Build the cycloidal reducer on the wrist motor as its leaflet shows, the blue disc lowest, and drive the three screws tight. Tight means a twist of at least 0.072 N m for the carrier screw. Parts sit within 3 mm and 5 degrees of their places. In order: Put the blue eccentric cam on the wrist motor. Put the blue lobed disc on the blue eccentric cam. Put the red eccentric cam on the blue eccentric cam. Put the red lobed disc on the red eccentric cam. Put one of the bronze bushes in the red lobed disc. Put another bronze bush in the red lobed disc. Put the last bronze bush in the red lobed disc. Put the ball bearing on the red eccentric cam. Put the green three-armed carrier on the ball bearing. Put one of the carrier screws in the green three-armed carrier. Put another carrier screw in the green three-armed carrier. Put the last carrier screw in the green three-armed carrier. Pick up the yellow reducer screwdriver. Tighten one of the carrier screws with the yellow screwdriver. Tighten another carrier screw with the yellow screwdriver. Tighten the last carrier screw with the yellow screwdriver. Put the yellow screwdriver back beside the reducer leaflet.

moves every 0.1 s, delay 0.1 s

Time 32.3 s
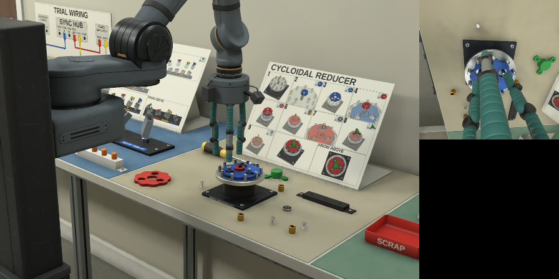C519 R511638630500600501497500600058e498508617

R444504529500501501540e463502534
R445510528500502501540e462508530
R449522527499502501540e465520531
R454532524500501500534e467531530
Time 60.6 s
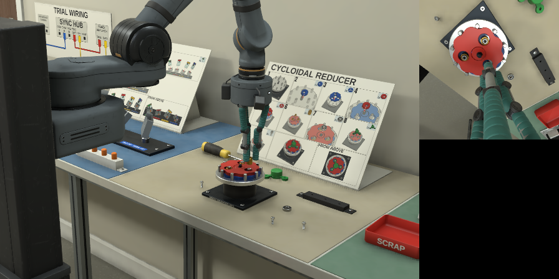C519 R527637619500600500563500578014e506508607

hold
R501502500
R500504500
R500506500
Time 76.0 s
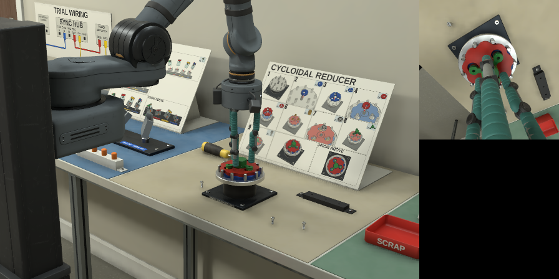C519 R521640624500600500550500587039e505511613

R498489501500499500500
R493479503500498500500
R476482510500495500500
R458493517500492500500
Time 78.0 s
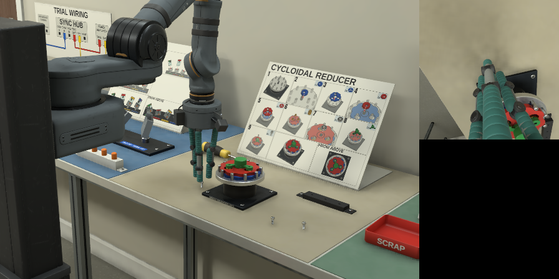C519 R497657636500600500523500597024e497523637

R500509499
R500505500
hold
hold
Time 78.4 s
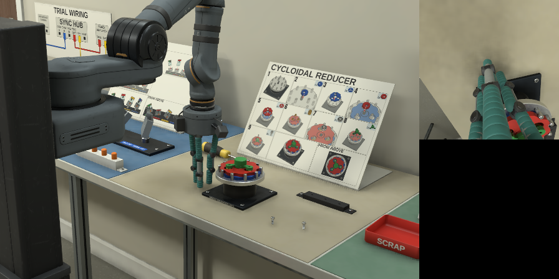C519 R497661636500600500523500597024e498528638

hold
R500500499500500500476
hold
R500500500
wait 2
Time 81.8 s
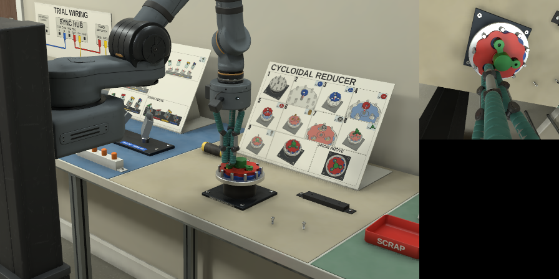C519 R514640622500600500596500529007e503509613

R500499500
hold
hold
hold
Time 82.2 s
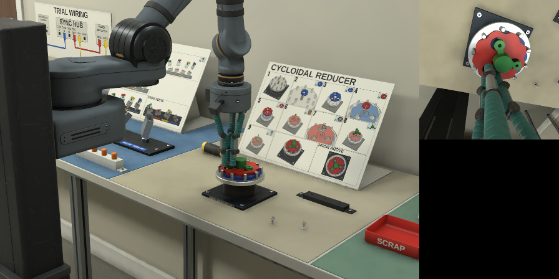C519 R514641622499600499596501528008e504510614

hold
R500500500
hold
hold
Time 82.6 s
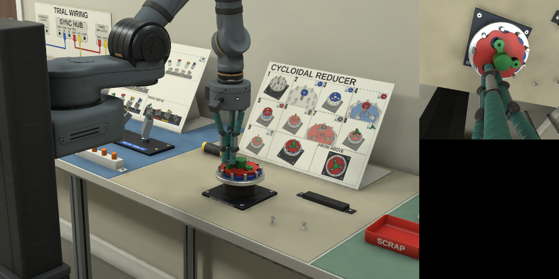C519 R514640622500600500596500528007e503509613

R500501500
R500502500
R500503500
R500503500
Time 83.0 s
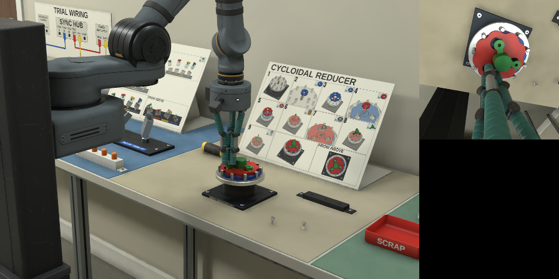C519 R514641622500600500596500528007e503509614

R500503500
R500500500
hold
hold
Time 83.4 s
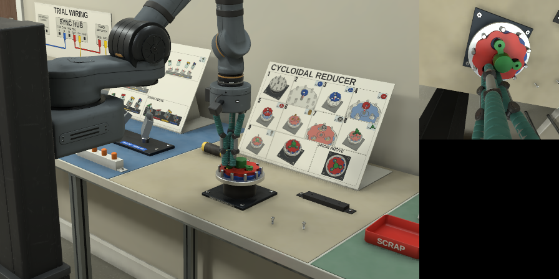C519 R514641622500600500596500528008e504510614

hold
hold
hold
R500500500500500500510
R500500500500500500507
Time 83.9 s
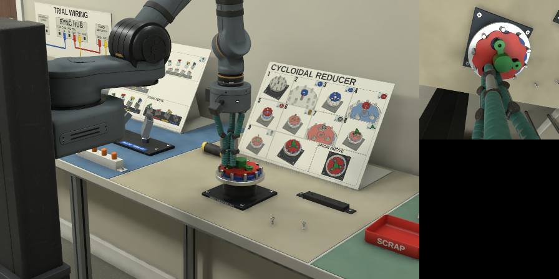C519 R514641622500600500596500528007e504510614

hold
hold
hold
hold
R500487500500500500509
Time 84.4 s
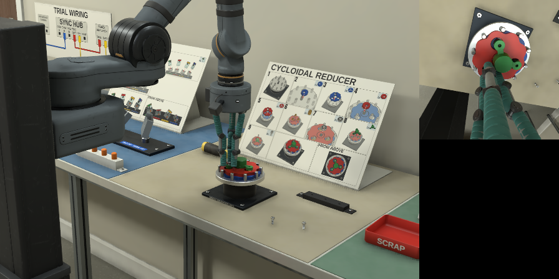C519 R514641622500600500596500528015e504510614

R502476497
R512480481
R523491462
R530498453
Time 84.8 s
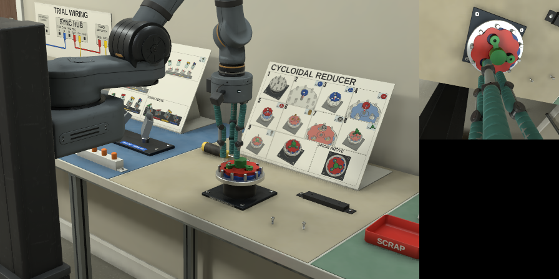C519 R516635619500600500596500529024e501505608

R530503452
R527512455
R525522459
R523532463
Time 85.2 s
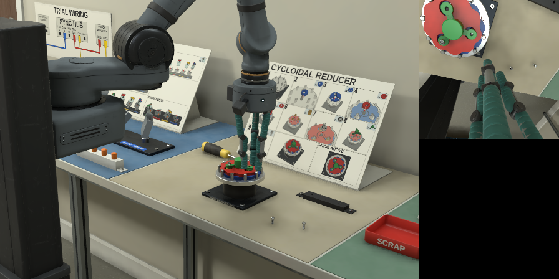C519 R528636599499600500596501529024e510507592

R521536467
R517532473
R512523480
R506512489
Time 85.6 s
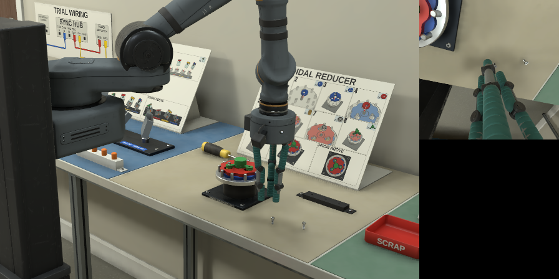C519 R537650585499600500596501528024e524519582

hold
hold
hold
R500504501
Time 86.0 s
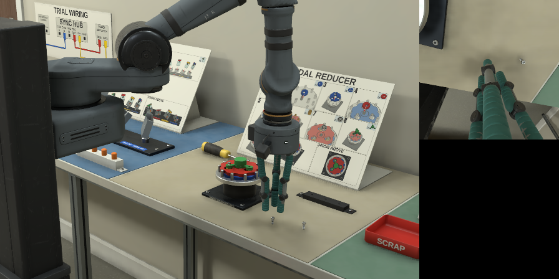C519 R538653582500600500596500528024e526522580

R500508501
R500512501
R500514500
R501512500
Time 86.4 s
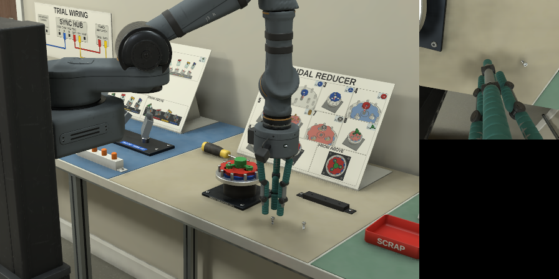C519 R538656582499600500596501528024e528524581

R500509500
R500505500
hold
hold
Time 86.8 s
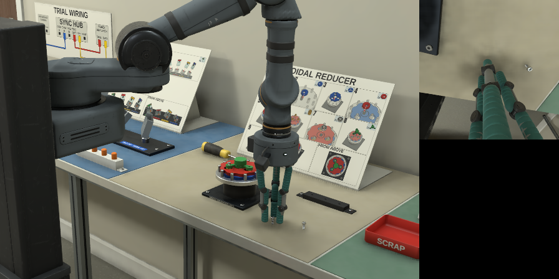C519 R538661582500600500596500528024e530528581

hold
R500500500500500500476
hold
hold
hold
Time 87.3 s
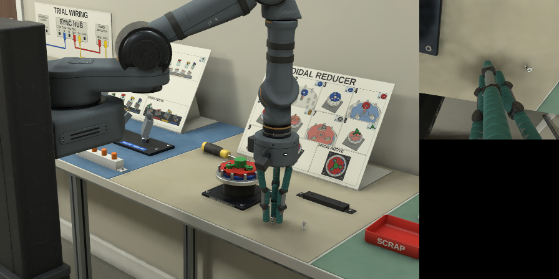C519 R538660582500600500596500528015e530528581

hold
hold
hold
hold
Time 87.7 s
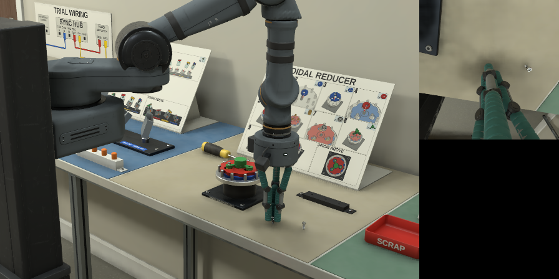C519 R538661582500600500596500528008e530528581

R499492500
R499478501
R497465509
R492457524
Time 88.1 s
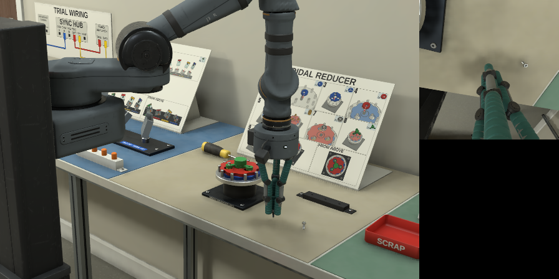C519 R538654583500600500596500528007e528524581

R488455538
R485458546
R483469551
R482482556
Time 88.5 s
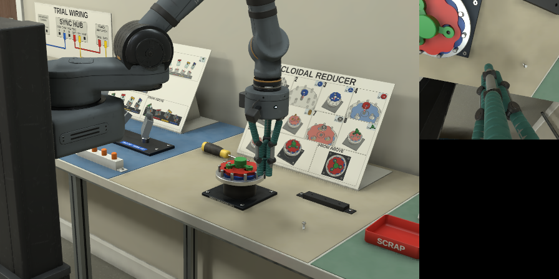C519 R533636599501600500596500528007e514509589

R481493561
R481499562500500500500
R483505553
R488511537
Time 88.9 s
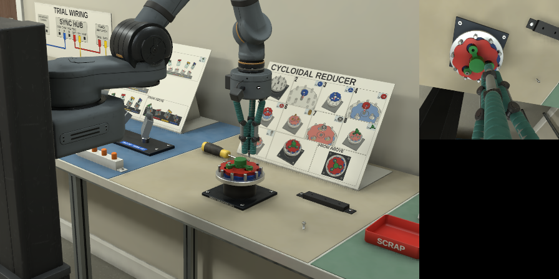C519 R526633624500600499596500528007e504507607

R494512519
R499507507
hold
hold
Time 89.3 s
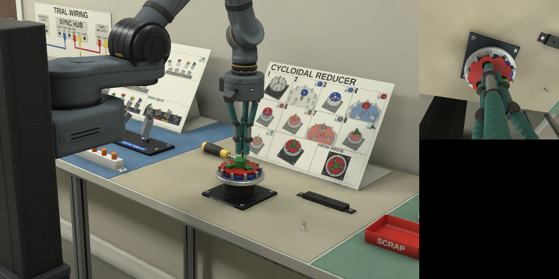C519 R523637631500600499596500528007e503510616

hold
R500502500
R500504500
R500505500
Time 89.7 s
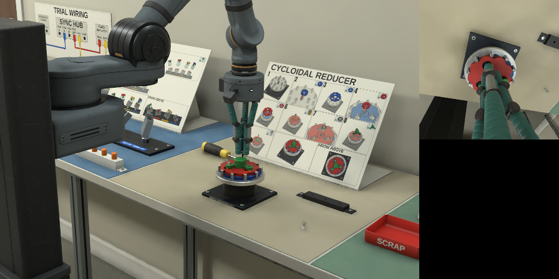C519 R523638631500600499596500528007e503510616

R500505500
R500506500
R500506500
R500505500
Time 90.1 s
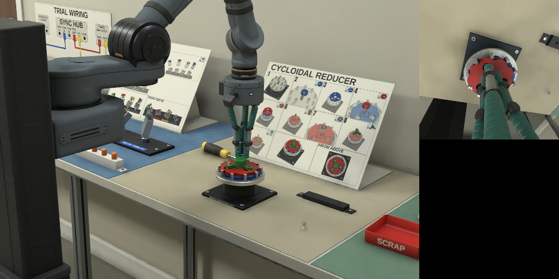C519 R523640631500600499596500528007e504512617

R500505500
hold
hold
hold
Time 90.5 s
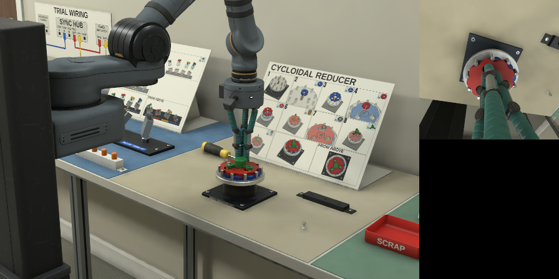C519 R523642631500600499596500528007e505513617

R500500500500500500510
R500500500500500500507
hold
hold
hold
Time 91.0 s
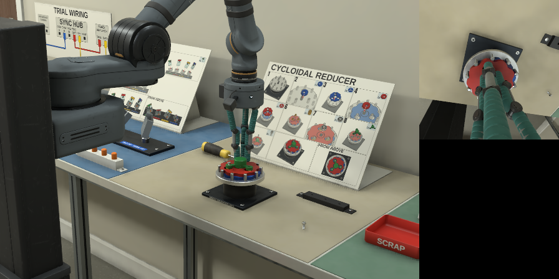C519 R523641631500600500596500528015e505513617

hold
R500487500500500500509
R502476496
R512479479
R523490460
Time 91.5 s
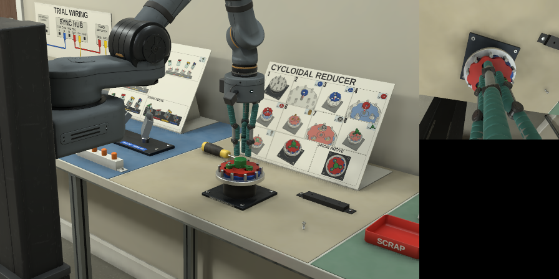C519 R524636631500600500596500528021e503509615

R531498449
R532501448
R529506450
R527512452
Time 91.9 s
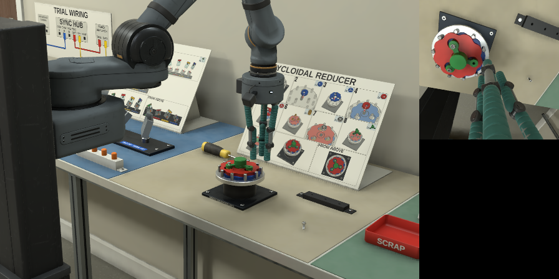C519 R535634612500600500596500528024e509508599

R527520454
R527527456
R527529457
R525528458
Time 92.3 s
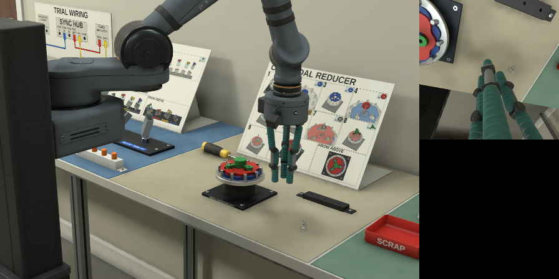C519 R546642592499600500596500528024e521515585

R521523465
R515517474
R508509486
R503503496
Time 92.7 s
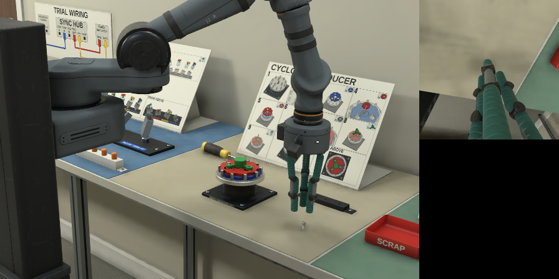C519 R555652576499600500596501528024e529525574

hold
R500500501
hold
R500504500
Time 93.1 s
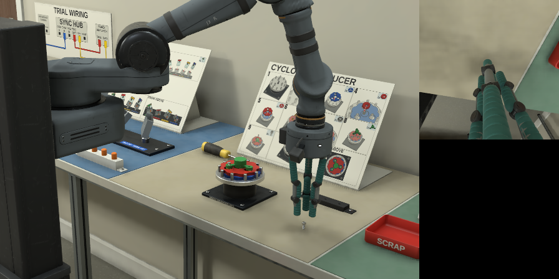C519 R556653575500600500596500528024e530526573

R500508501
R500512502
R500514501
R500512500
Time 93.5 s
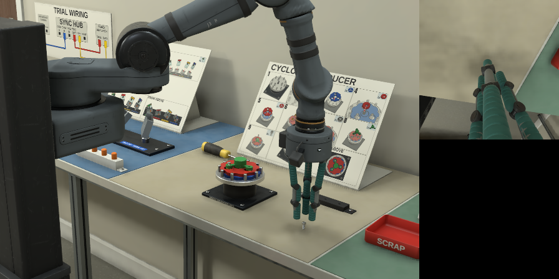C519 R556656576500600500596500528024e531529574

R500509499
R500505500
hold
hold
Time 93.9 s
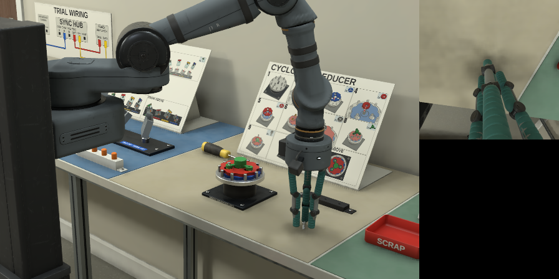C519 R556660576500600500596500528024e533532574

hold
R500500500500500500476
hold
hold
hold
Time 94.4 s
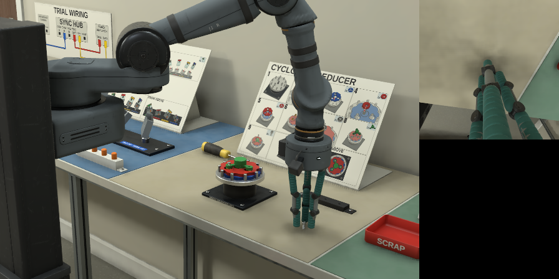C519 R556660576500600500596500528019e533532574

hold
hold
hold
hold
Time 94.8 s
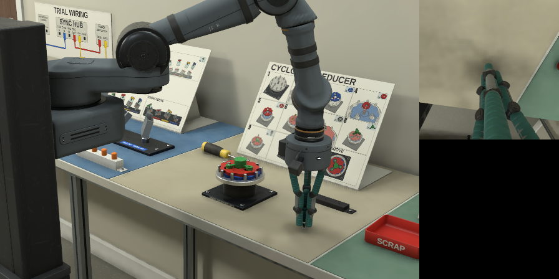C519 R556660576500600500596500528008e533532574

R500493500
R499480500
R493470509
R484467523
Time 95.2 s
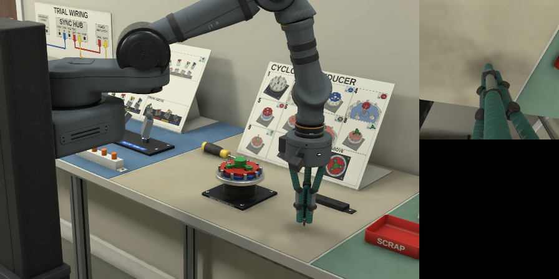C519 R556657576500600500596500528008e531529574

R476469536
R472474543
R470478545
R469480545
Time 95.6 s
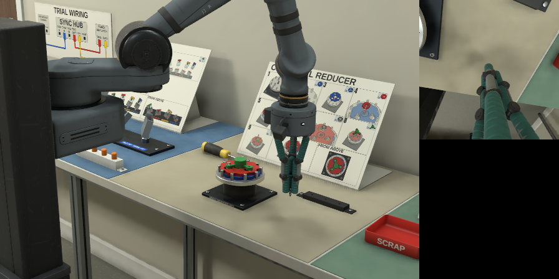C519 R547643589501600500596499528008e522516584

R468485545
R468491547
R472497543
R477500534
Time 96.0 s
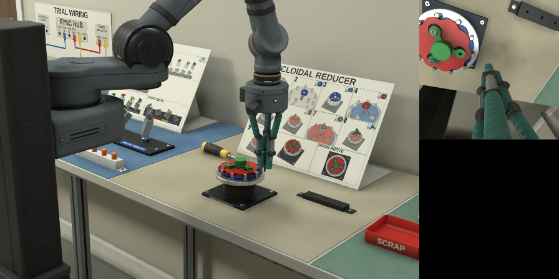C519 R534637609501600499596499528008e511509599

R485502521
R493501509
hold
hold
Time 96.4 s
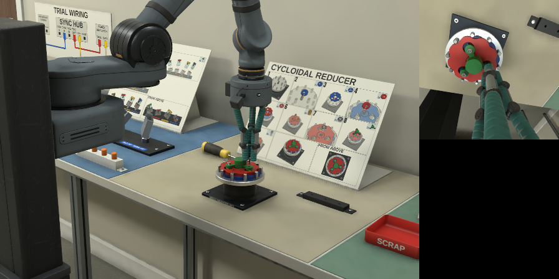C519 R527637619500600499596500528008e507509607

hold
R500501500
R500503500
R501505500
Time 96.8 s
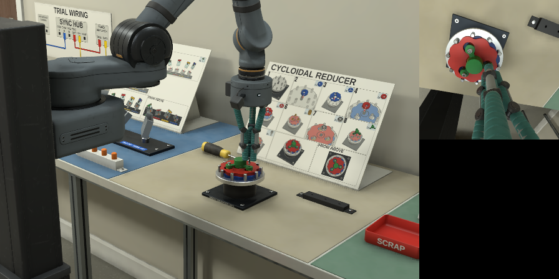C519 R527637619500600500596500528008e507509607

R501506500
R500505500
R500505500
R500505500
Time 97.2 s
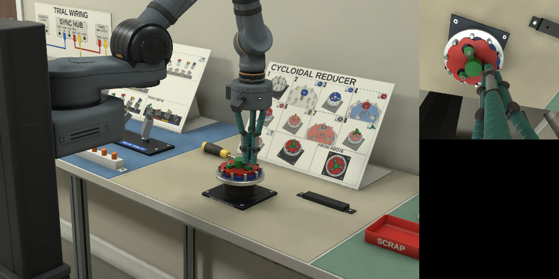C519 R527639619500600500596500528007e508511608

R500506500
R500504500
R500500500500500500500
hold
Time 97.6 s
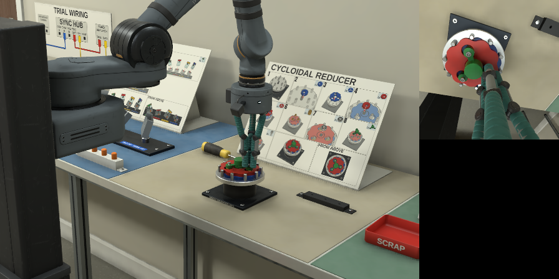C519 R527641619500600499596500528007e509512608

R500498500500500500500
hold
hold
hold
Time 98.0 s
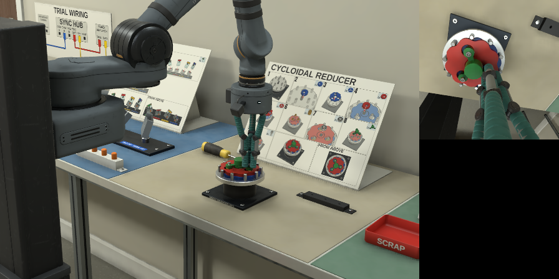C519 R527641619500600499596500528007e509512608

R500500500500500500510
R500501500500500499507
hold
hold
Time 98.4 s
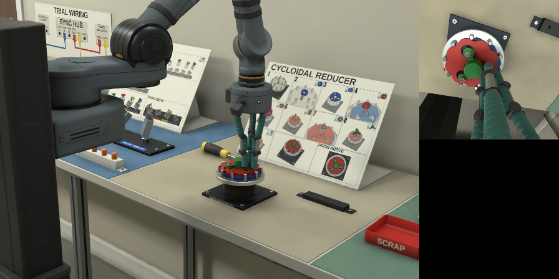C519 R527641619501600499596500528015e509512608

hold
hold
R500487502500502500540
R499476507500507500540
R494480525500517500540
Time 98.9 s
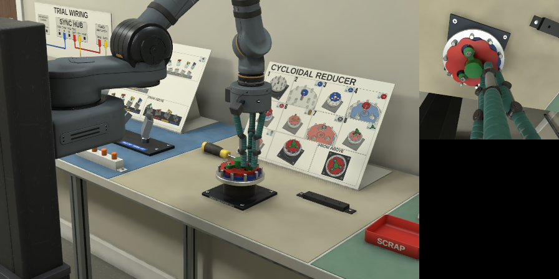C519 R527639619501600499596499527015e508510608

R489492546500526501540
R487499558500531501540
R488501560500532500534
R488501557501532500500
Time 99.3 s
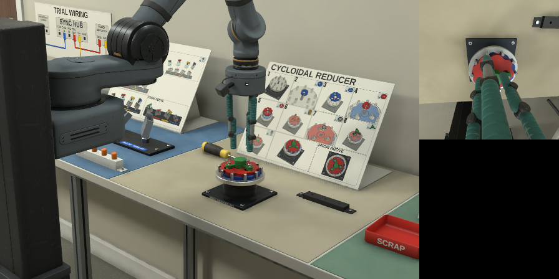C519 R523634635500600499600500493043e500509617

R487503556501532500500
R488510556501532499500
R488516556501532499500
R488520555501532500500
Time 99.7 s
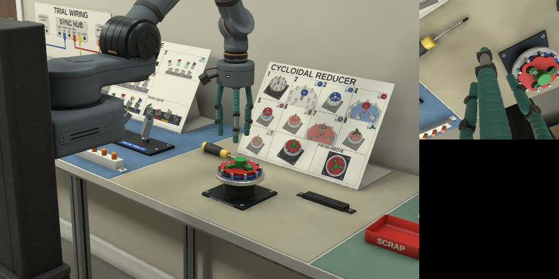C519 R519636660500600499585499448068e494515634

R488520554501531500500
R489520553501531499500
R489520553501531499500
R491518544502526499500
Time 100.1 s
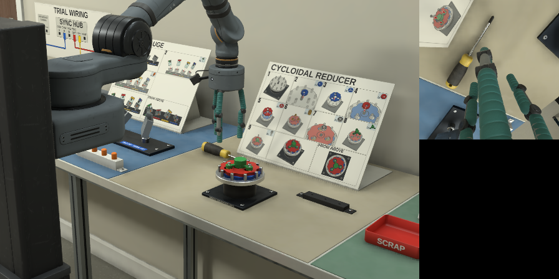C519 R513644683500600498552499415068e489529651

R493513533502519499500
R498506517502510499500
hold
R501500500501500500500
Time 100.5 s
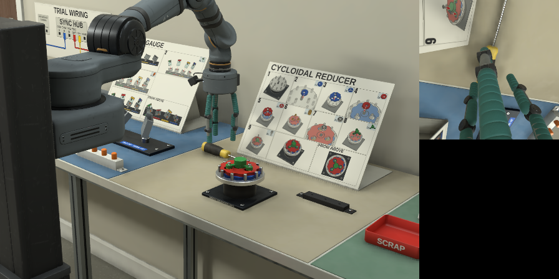C519 R510650698500600499525499403068e485540659

hold
hold
R501506502
R503513504500501500500
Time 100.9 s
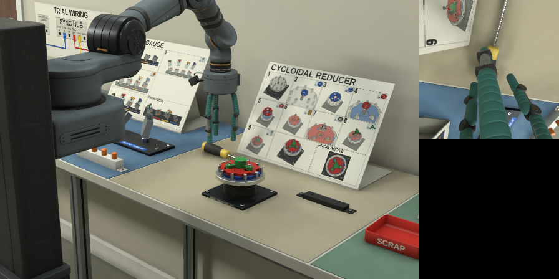C519 R511650698500600500525500403068e485540659

R502521503
R501525501
R500522500
R500515500
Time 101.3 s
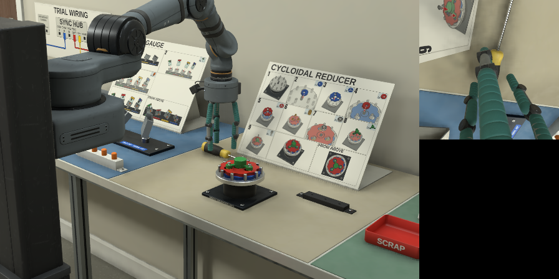C519 R511658699500600499524499403068e486547660

R500508500
hold
hold
hold
